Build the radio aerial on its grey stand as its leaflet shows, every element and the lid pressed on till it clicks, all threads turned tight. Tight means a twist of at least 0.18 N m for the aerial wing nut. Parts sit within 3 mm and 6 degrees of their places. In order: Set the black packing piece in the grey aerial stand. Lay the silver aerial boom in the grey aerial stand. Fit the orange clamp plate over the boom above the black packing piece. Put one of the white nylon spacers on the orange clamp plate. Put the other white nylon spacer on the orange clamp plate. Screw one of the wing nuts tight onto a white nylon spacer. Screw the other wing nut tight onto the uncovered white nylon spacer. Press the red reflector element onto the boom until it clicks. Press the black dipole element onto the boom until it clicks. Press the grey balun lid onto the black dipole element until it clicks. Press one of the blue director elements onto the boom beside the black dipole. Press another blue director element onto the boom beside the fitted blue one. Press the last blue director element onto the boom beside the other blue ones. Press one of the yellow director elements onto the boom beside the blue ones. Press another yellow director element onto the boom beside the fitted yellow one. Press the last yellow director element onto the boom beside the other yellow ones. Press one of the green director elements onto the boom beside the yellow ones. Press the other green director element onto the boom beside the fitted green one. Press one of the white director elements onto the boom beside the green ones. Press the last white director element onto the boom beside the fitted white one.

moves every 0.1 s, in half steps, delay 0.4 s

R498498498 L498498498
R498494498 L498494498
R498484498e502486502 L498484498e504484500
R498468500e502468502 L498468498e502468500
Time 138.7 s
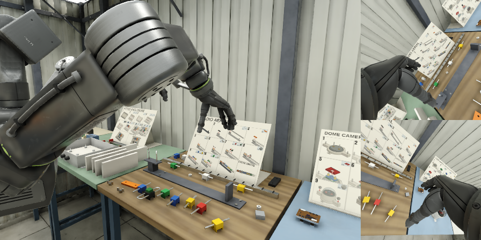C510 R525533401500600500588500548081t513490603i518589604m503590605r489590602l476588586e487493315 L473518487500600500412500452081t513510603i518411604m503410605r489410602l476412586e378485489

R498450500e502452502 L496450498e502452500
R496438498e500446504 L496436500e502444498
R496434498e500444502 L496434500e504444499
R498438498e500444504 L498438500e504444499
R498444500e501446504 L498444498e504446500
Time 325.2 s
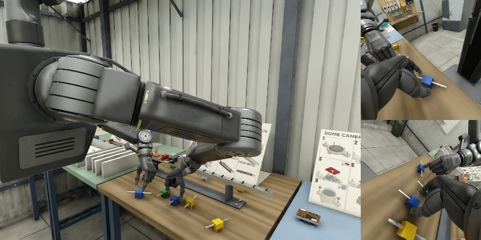C510 R495603434500600500416500554027t513513605i513567605m505536562r492533556l482533550e531527359 L459602450471593479444501583028t513489605i512433605m506463562r492466555l482467549e395529476

L495486489506562470500e510490501
L493488489503558472500e508490501
L493498491501550476500
L495508493500540480500
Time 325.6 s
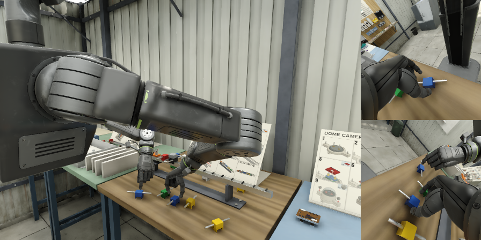C510 R495603434500600500416500554027t513513605i513567605m505536562r492533556l482533550e531527359 L459600448483598496478500598028t513489605i512433605m506463562r492466555l482467550e396528476

L497522496500524488500
L498528498
L498522498
hold
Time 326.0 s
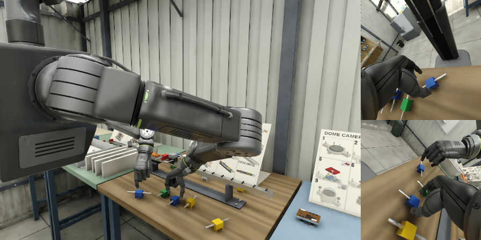C510 R495603434500600500416500554027t513513605i513567605m505536562r492533556l482533550e531527359 L459599447498600500510500599028t513489605i512433605m506463562r492466555l482467550e397527477

hold
hold
hold
hold
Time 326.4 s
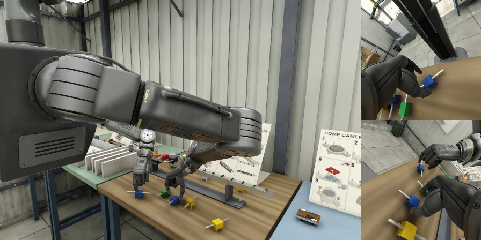C510 R495603434500600500416500554027t513513605i513567605m505536562r492533556l482533550e531527359 L459603447500600500515500599028t513489605i512433605m506463562r492466555l482467550e398529476

hold
hold
hold
R496498500 L498500500
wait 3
L496510500t500497500i500503500
L496520500t500495500i500505500
L496524498500498500500t500495500i500505500
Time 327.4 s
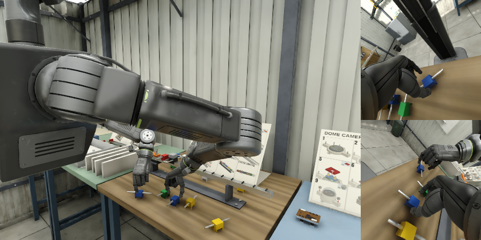C510 R495603435500600500416500554027t513513605i513567605m505536562r492533556l482533550e531527359 L459603447500600500515500599028t513489605i512433605m506463562r492466555l482467550e398529476

L498522498t500495500i500505500
Lt500496500i500505500
Lt500496500i500505500
Lt500496500i500506500
L498500498t500495500i500506500
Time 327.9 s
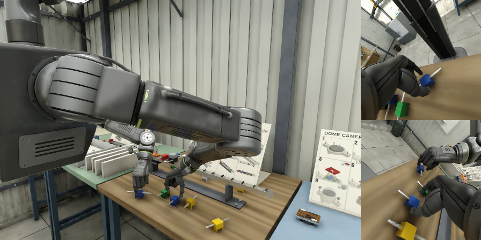C510 R495603435500600500416500554027t513513605i513567605m505536562r492533556l482533550e531527359 L458607447500600500514500599021t513484605i512438605m506463562r492466555l482467550e398531475

Lt500495500i501506500
Lt500499500i500502500
Lt500493498i501508498r500500499l500500499
Lt501486496i502514495m500500497r500500498l500500498
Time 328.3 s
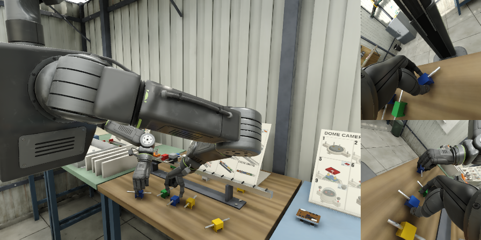C510 R495603435500600500416500554027t513513605i513567605m505536562r492533556l482533550e531527359 L458608447500600500514500599014t513480605i512444606m506463562r492466555l482467550e398532474

Lt501481494i503518493r500500497l501500498
L498496500l501500498
L500480500t502481494i503518493m500500497r500500498l501500498
L506460503500496500500r500500498
L520440515500486500500m500500497r500500498l500500498e500468512
L535426527500476500500e504462513
L551412541500464500500m500500497r500500498l500500498e506456513
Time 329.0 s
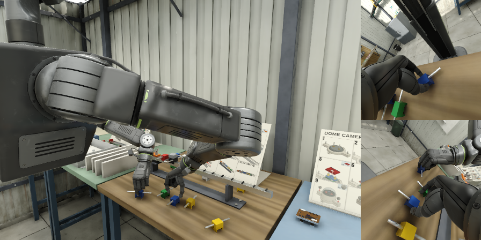C510 R495603435500600500416500554027t513513605i513567605m505536562r492533556l482533550e531527359 L458608447500600500514500599010t513478604i513447605m506463559r492466553l483467548e398532475

L566402551500454500500e513458510
L579404558500446500500e522460505
L589414565500440500500m500499498r500499498l500499499e530464500
L594438570500436498500e543478493
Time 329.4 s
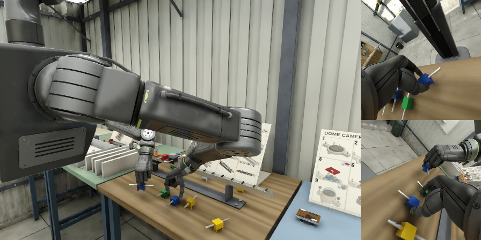C510 R495603434500600500416500554027t513513605i513567605m505536562r492533556l482533550e531527359 L462598450500600500505500600010t513478604i513447605m506463556r492467551l482467546e398526477

L598460573500434498500e552488486
L596480572500434498500e559498481
L592494570500436500500e565500476
L581502561502444498500r499499499l500499499
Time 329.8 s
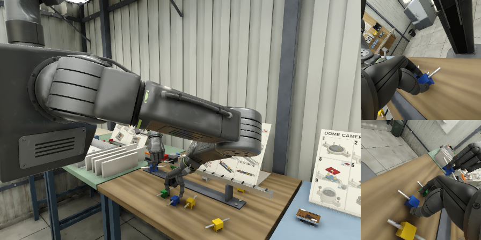C510 R495603435500600500416500554027t513513605i513567605m505536562r492533556l482533550e531527359 L476582461500600500473500596010t513478604i513447605m506463553r492466549l482466544e403519477

L566506549502454498500
L542514532504470499500
L522522517502482498500
L507518507
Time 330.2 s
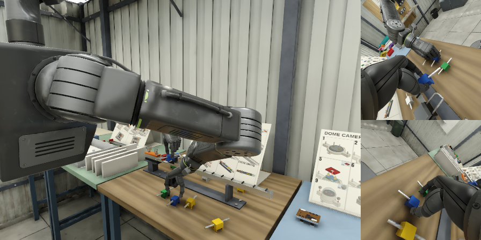C510 R495603435500600500416500554027t513513605i513567605m505536562r492533556l482533550e531527359 L493578473499600499438500579011t513478604i513447605m506462553r492466548l482466544e413519474

hold
L498502500
hold
hold
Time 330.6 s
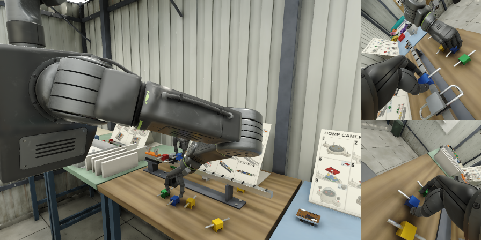C510 R495603434500600500416500554027t513513605i513567605m505536562r492533556l482533550e531527359 L501581479500600500425500566011t513478604i513447605m506462553r491465547l482465543e418520471

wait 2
L499508496502498500500
L501516494504496499500
L501520494
L499518496
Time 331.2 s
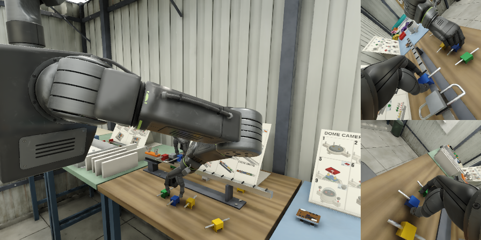C510 R495603434500600500416500554027t513513605i513567605m505536562r492533556l482533550e531527359 L501582479500600500425500566011t513478604i513447605m506462553r491465547l482465543e418521471

L498514498
L498512498
L498508498
hold
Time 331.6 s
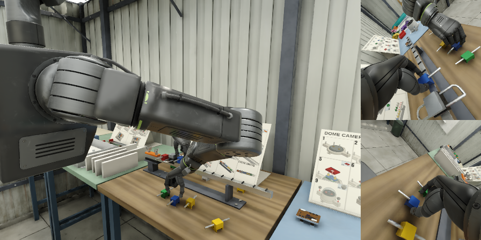C510 R495603434500600500416500554027t513513605i513567605m505536562r492533556l482533550e531527359 L502585479501600502424499565011t513478604i513447605m506462553r491465547l482465543e418522470

hold
hold
L494500501t504470488i506528487m500500501r500499500
L492502503t506458476i509540474
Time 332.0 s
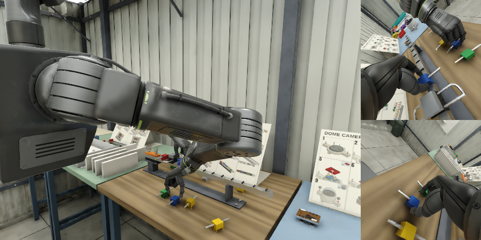C510 R495603434500600500416500554027t513513605i513567605m505536562r492533556l482533550e531527359 L502587479501600502424499565011t513478604i513447605m506462553r491465547l482465543e418523470

L492508503t506456473i510541470
L494514503i510542469
L494518501t506459475i511544469m500500499
L496524500t506461476i511546468
L498526500t506463478
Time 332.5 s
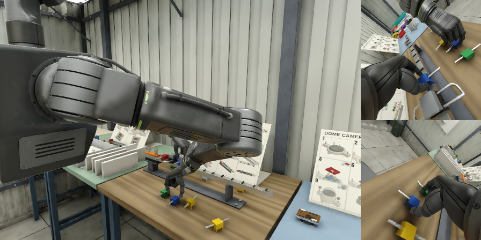C510 R495603434500600500416500554027t513513605i513567605m505536562r492533556l482533550e531527359 L501587479501600502424500565009t513476604i513446605m506462553r491464547l482465543e418524470

L498530500t506461475i511546470
hold
L498526500
R502502502 L498518500
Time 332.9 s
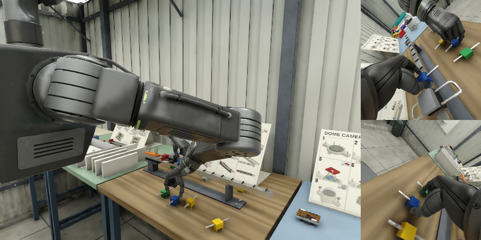C510 R494603434500600500416500554027t513513605i513567605m505536562r492533556l482533550e531527359 L501588480502600502424500565007t513472603i512443605m506462553r491464547l482465543e418525469

L500510498
L500502498
L498496498
L498494498
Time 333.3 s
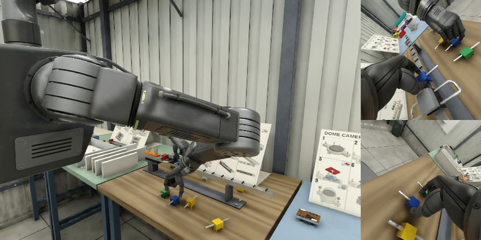C510 R494603434500600500416500554027t513513605i513567605m505536562r492533556l482533550e531528359 L501588480502600502424501565007t513471602i512442604m506462553r491464547l482465543e419525469

L498492498
Le506490499
hold
hold
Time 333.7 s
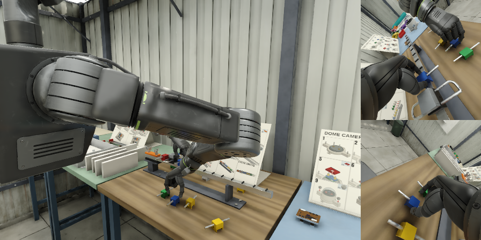C510 R495603435500600500416500554027t513513605i513567605m505536562r492533556l482533550e531528359 L501587480501600502424500565007t513471602i512442604m506462553r491464547l482465543e418524470

hold
hold
R498510498t500506500i500495500 L502494496t503479491i505528491
R498520498500502500500 L503494494t500501500i500501500
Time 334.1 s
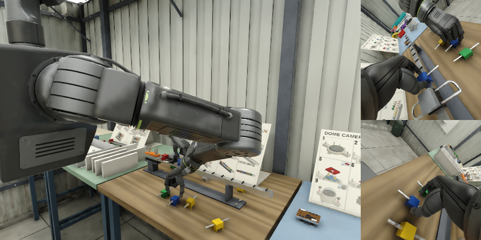C510 R495603435500600500416500554027t513513605i513567605m505536562r492533556l482533550e531527359 L501587480501600502424500565007t513471603i512442604m506462553r491464547l482465543e418523470

R498526498i500495500 L503496494i500499500
R498522498t500505499i500496500 L500494496t500499499i500497499
R498514500t500505499i500496500 L498482498t500499499i500496500
Rt500504500i500496500 L498466498t500500499i500496500
Rt500503500i500496500 L499458496t500500499
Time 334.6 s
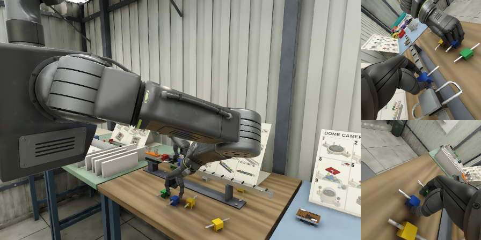C510 R495605434500600500416500555020t513517605i513563605m505536562r492533556l482533550e530529359 L501587479501600502424500565010t513475604i512442605m506462553r491464547l482465543e418523470

Rt500503500i500496500 L498460498t500503500i500499500m500500501r500501501l500501501
Rt500504500i500496500 L498472498t499506501i500501500m500501505r500501504l500500502
Rt500502500i500498500 Lt499506502m500502506r500501503l500501503
Rt500508498i501492498m500500499r500501498l501500499 L496494498t500505501m499501506r500501506l501501505
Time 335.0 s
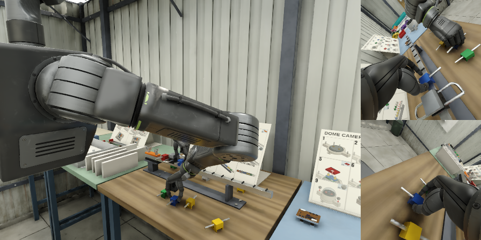C510 R495608435500600500416500555013t513522604i513558605m505536562r492533556l482533550e529530360 L501584479501600502424500565013t513476603i512438605m506462553r491464547l482465543e417521471

Rt501515495i502485495m500500497r500500497l501500498 Li500500501m499500505
Rt501517494i502483494
R498496498t502517494i503482494m500500497r500500498l500500498 L494496497t500504500i500497500r500500502
R494480497m500500497r500500498l500500498 L482486502500498500500t500505501i500496500m500500501l500500501
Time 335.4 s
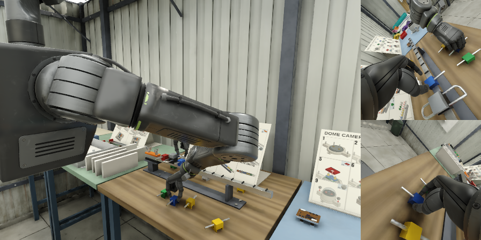C510 R495608435500600500416500555011t513523605i513557606m505536562r492533556l482533550e530530360 L501579479501600502424499565018t512481604i512438605m506464558r492465550l482466545e417519472

R486462500500498500500t501517495r500500498 L467474508m500500501
R461444503500494500500m500500497r500500498l501500498 L443456517500494500500t500503500
R434436510500490500500 L425442523500494500500e423460537
R406428512500488500500m500500497r500500498l500500498e497460542 L404428530498492500500
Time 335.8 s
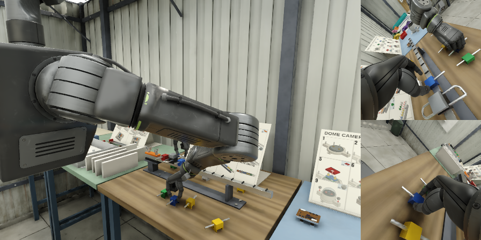C510 R495608435500600500416500555009t513525604i513556605m506536559r492534553l482533548e530530360 L501579479501600502424499565022t513484604i512437605m505464561r492466555l482467549e415519472

R389422514500486500500e489456557 L391418535498492500500
R379416515500484500500e482454564 L380414537498490502500
R375416517500482502500t503517494m500501499r500501498l500501498e475460567 L374418539498488502500
R375416515500482502500e466456576 L368432542498488502500
